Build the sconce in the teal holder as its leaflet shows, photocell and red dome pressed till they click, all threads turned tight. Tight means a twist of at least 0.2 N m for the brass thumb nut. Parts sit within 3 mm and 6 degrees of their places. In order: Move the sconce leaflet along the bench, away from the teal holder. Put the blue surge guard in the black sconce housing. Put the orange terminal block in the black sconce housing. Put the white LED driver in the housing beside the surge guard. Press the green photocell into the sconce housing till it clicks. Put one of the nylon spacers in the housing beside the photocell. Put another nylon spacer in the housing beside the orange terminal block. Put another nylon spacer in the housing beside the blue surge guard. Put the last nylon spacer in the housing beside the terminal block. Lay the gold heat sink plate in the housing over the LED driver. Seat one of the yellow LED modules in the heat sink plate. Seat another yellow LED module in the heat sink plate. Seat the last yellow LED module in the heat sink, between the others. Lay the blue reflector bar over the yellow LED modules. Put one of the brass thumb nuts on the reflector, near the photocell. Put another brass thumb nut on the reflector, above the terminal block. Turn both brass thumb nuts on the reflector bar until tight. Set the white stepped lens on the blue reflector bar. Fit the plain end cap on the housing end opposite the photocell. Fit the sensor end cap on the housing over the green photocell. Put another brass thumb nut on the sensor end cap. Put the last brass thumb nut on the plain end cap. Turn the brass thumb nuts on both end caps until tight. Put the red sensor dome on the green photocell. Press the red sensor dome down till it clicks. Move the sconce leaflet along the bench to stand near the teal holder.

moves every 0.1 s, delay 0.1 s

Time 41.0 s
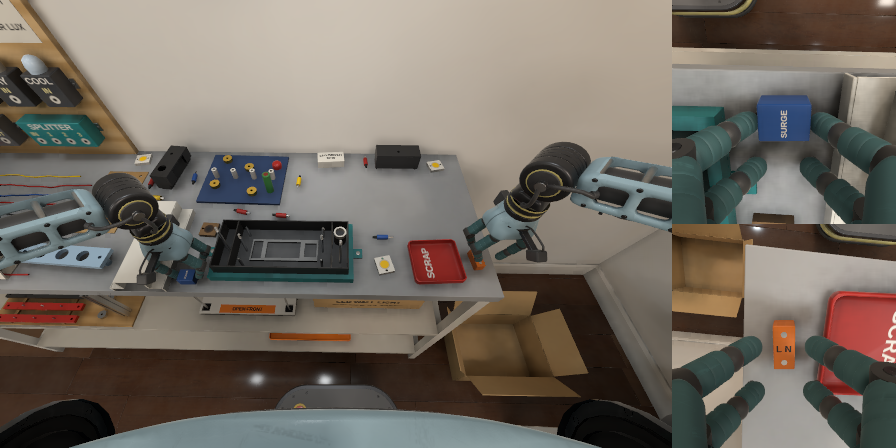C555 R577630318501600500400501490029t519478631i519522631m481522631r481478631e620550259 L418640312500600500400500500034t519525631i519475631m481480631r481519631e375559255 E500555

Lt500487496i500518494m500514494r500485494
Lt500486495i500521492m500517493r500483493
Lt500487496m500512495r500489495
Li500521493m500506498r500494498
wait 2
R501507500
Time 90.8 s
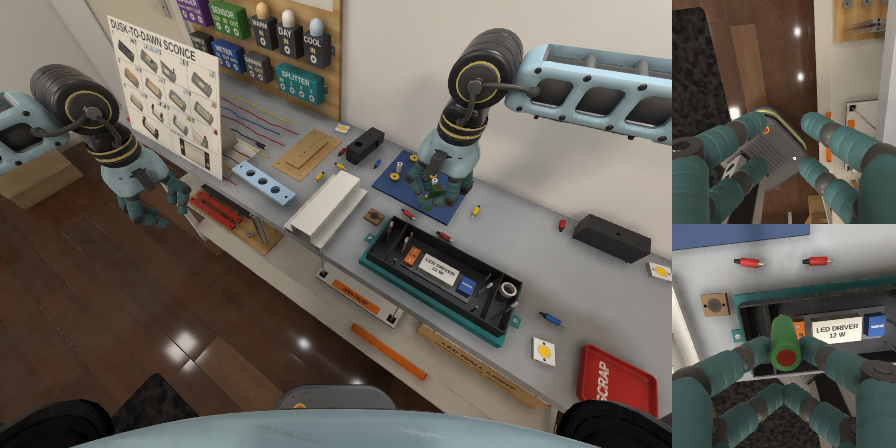C555 R541598327500600500575500434014t519486630i519516631m481505627r481494628e602539281 L418607325500600500567500575022t518519631i519480631m481481631r481519631e377552260 E500555

B501502491
B501504480
B502507469
B502509459
B503511450
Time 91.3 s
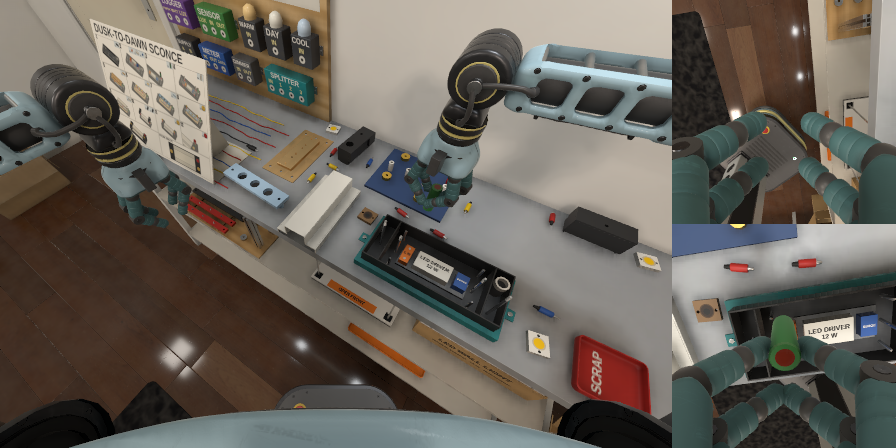C555 R541598327500600500575500434014t519486631i519515631m481505627r481494628e602539281 L418607325500600500567500574022t518519631i519480631m481481631r481519631e377552260 E500555

B504513442
B505515435
B505516429
B506517423
B506518419
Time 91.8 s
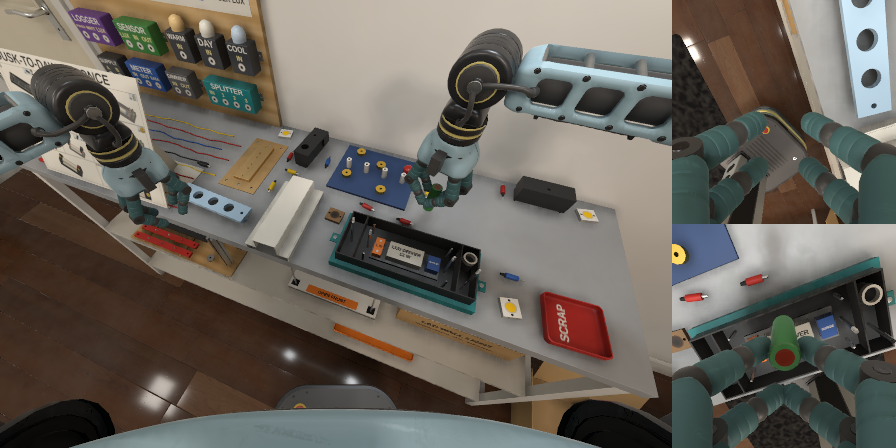C555 R541598327500600500575500434014t519486631i519515631m481505627r481494628e602539281 L418607325500600500567500574022t518519631i519480631m481481631r481519631e377552261 E500555

B506518417
B506518417
B506518417
B506518419
B506517423
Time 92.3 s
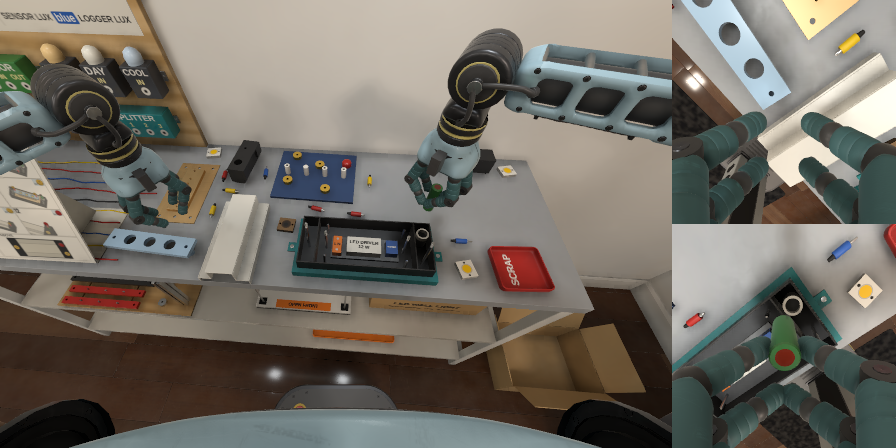C555 R541598327500600500575500434014t519486631i519515631m481505627r481494628e602539281 L418607325500600500567500574022t518519631i519480631m481481631r481519631e377552261 E500555

B505516428
B504515433
B504513440
B504511449
B503509459
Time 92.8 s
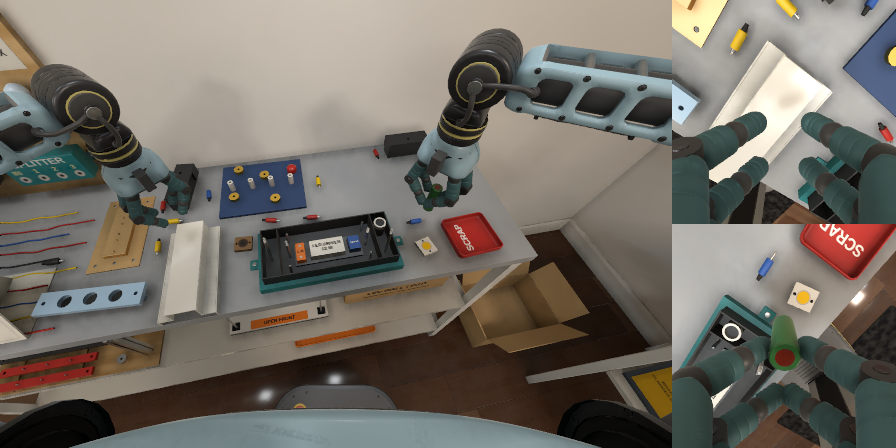C555 R541598327500600500575500434014t519485631i519515631m481505627r481494628e602539281 L418607325500600500567500574022t518519631i519480631m481481631r481519631e377552261 E500555

B502507469
B501505479
B501503489
hold
hold
